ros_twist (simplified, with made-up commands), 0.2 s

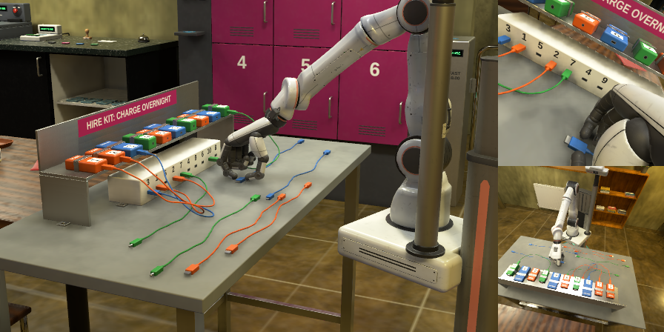R 513 211 820, -7 17 -98, 92 39 0, 10, tips 24 44 154, 25 89 156, 9 62 105, -14 57 94, -30 55 85. Base. Camera -864 1466 1401, 70 -66 -28, -68 -73 0

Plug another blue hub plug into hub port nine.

twist: {linear: {x: -0.001, y: -0.001, z: -0.016}, angular: {x: 0.00, y: 0.00, z: 0.00}}
gripper: {position: 0.010}
thumb: {thumb_x: 0.000, thumb_y: 0.000, thumb_z: 0.000}
index: {index_x: 0.000, index_y: 0.000, index_z: 0.000}
middle: {middle_x: 0.000, middle_y: 0.000, middle_z: 0.000}
ring: {ring_x: 0.000, ring_y: 0.000, ring_z: 0.000}
little: {little_x: 0.000, little_y: 0.000, little_z: 0.000}
cmd_vel: {linear: {x: 0.000, y: 0.000}, angular: {z: 0.00}}
